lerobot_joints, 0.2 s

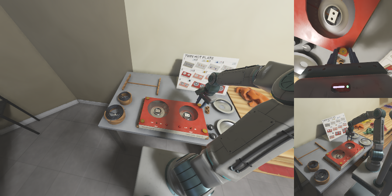R joints 56 28 47 112 -25 51 -117, 491 -136 79, 0 3 -100, 86 51 2, 35. Torso joints 424. Base. Camera 1 163 633, 65 11 -75, 17 -99 0
{"j1.pos": 55.8, "j2.pos": 28.3, "j3.pos": 47.2, "j4.pos": 112.2, "j5.pos": -24.6, "j6.pos": 50.6, "j7.pos": -116.5, "grip.pos": 32, "t1.pos": 423.7, "forward.pos": 0.0, "left.pos": 0.0, "turn_left.pos": 0.0}

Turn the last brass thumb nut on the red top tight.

{"j1.pos": 57.8, "j2.pos": 29.2, "j3.pos": 49.9, "j4.pos": 112.3, "j5.pos": -26.3, "j6.pos": 51.0, "j7.pos": -126.2, "grip.pos": 0, "t1.pos": 423.8, "forward.pos": 0.0, "left.pos": 0.0, "turn_left.pos": 0.0}
